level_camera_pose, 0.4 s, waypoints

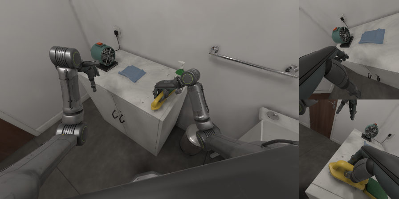R 58 552 461, -17 98 -10, -83 -9 55, 4, tips 18 44 148, 25 68 150, 5 63 147, -15 59 145, -34 67 130. L -317 443 507, 0 100 0, 20 0 -98, 114, tips 18 13 147, 25 -124 148, 5 -124 149, -15 -125 145, -33 -123 122. Camera 611, 0 77 64, 100 0 0
R515638365483598490417491555004t500500500i500500500m500500500r500500500l500500500 L421611377500600500520500402114t500500500i500500500m500500500r500500500l500500500

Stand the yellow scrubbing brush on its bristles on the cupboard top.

R515638365483598490417491555011t500496499i500505499m500506500r500506500l500506500
